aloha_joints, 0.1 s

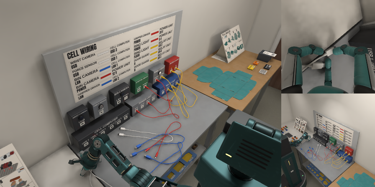R joints 85 52 64 34 -101 66, 192 -632 7, 1 -53 -84, -86 -44 27, 29, tips 0 -23 137, 19 11 137, -20 11 137. Torso joints 485. Base. Camera 435 14 976, -57 -55 -61, -70 71 1
[1.479, 0.910, 1.113, 0.587, -1.768, 1.145, 0.19, 0.000, -0.023, 0.137, 0.019, 0.011, 0.137, -0.020, 0.011, 0.137, 0.485, 0.000, 0.000, 0.000]

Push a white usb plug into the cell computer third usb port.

[1.471, 0.897, 1.126, 0.579, -1.757, 1.175, 0.21, 0.000, -0.024, 0.138, 0.020, 0.011, 0.137, -0.021, 0.012, 0.137, 0.485, 0.000, 0.000, 0.000]
